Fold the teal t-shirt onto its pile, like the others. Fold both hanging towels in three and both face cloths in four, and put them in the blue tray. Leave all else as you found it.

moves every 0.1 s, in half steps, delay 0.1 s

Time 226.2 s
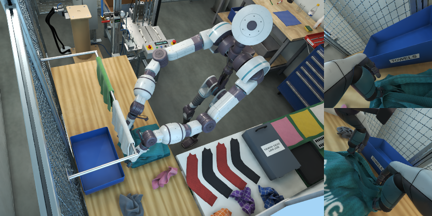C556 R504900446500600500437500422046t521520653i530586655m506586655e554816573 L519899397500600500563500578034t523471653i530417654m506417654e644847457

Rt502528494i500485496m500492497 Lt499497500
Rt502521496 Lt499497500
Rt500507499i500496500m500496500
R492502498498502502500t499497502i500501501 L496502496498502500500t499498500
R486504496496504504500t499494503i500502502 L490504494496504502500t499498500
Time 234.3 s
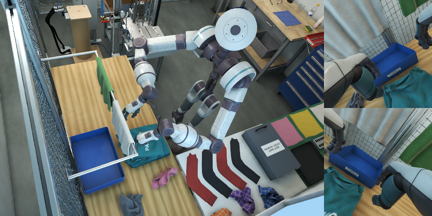C556 R506862461488599494412487455036t522530653i530586654m506587655e515812590 L527859409487599494592514536036t521470653i530414654m506414654e660862424

R494548460498480500500e504510486 L484552494500526500500
R492544460498478500500e504510486 L482550494500526502500
R493544458498476500500e506510484 L480550494502526502500
R493540456498476500500e504510482 L478546494502524500500
R494528462498480500500e502506484 L480534496500520500500
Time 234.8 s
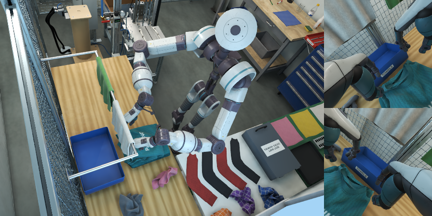C556 R505874450489599492422487439036t522530653i530586654m506587655e517815586 L523873408486599498598514514037t521471653i530414654m506414654e662861423

R494520474498484500500 L484524498500516502500
R496508486498490500500 L490510498500510502500
hold
R500500500
hold
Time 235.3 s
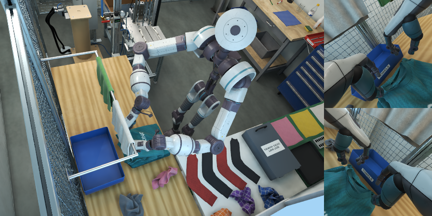C556 R504878444491599491430487430036t522530653i530586654m506587655e517815583 L519878407486599499599514501037t521471653i530414654m506414654e660860421

hold
hold
R498502500 L498502500
R496502500
hold
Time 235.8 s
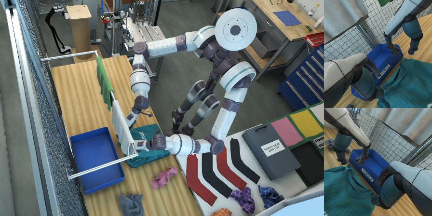C556 R503878444491599490430486430036t522530653i530586654m506587655e517816583 L519878407486599500599514502037t521471653i530414654m506414654e660860422

hold
hold
R498506496 L496506496
R494514492 L492512494500500498500
R490524488502500498500 L488522490500500496500
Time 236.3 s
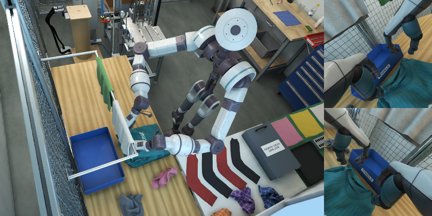C556 R503879443491599490430486430036t522530653i530586654m506587655e517816583 L518879407486599499599514502037t521471653i530414654m506414654e660860422

R486530486504500496500 L486526488500500494500
R486534488504500496500 L488530488502500494500
R488534490504500498500 L490530492500500496500
R492534494502500498500e506506484 L494532496500500496500
R496536496502500498500e506506488 L498534498500500496500
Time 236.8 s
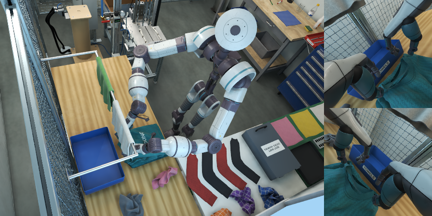C556 R500888440493600494430491429036t522530653i530586654m506587655e519818578 L515887404491600500600509501037t521471653i530414654m506414654e655859422

R496538498502500498500 L500534498500500496500
R500540498502500496500 L500538498500500496500
R500532498502500498500 L498530498500500496500
R498518498 L498518498
R500510500 L500510500
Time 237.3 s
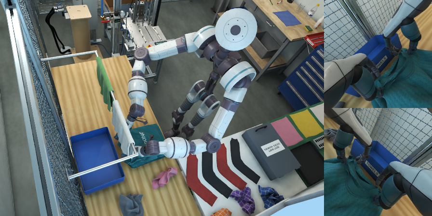C556 R499897439496600496430494429036t522530653i530586654m506587655e520821575 L515895403495600501600505501037t521471653i530414654m506414654e654860424

R500504502
R500500502500500500500
Rt500499501
R500502500
hold
hold
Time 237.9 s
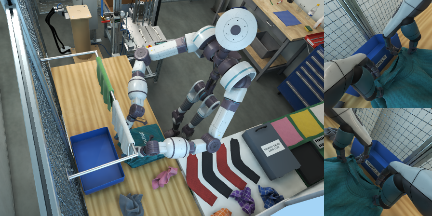C556 R499898440496600496429494429036t522529653i530586654m506587655e521822575 L515896404495600501600505501037t521471653i530414654m506414654e654860424

hold
hold
R502500500 L500498502
Rt500500499
L500500500
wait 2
R498504500t500502500i500497500m500496500 L500504500t501495500i500503500m500503500
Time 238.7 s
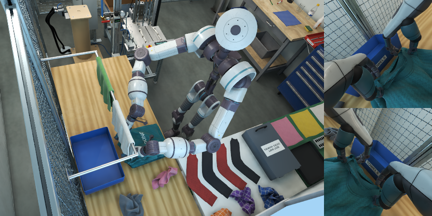C556 R500898440496600496429494429036t522530653i530586654m506587655e521822575 L515896404495600501600505501037t521471653i530414654m506414654e654860424

R498508500t500503501i500496500m500495500 L498508500t501493500i500504500m500504500
R498512500i500496500m500495500 L498512500i500504500m500504500
R498512498t500503500i500496500m500495500 L498512498t500495500i500504500m500504500
R498508498t500505500i500496500m500495500 Lt500496500i500504500m500504500
Ri500496500m500495500 Lt500496500i500504500m500504500
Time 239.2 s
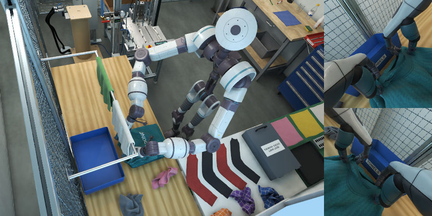C556 R499900439496600496430494429027t522533653i530581654m506580655e521823574 L515898403495600501600505501024t522463653i530419654m506419654e654860425

Rt500504500i500496500m500495500 Lt500496500i500505500m500504500
Rt500505500i500495500m500495500 L500500500t500495500i500505500m500504500
Ri500495500m500495500 Lt499495500i500505500m500504500
Rt500505500i500495500m500495500 Lt499495500i500505500m500504500
Rt500505500i500495500m500495500 Lt500495500i500505500m500505500
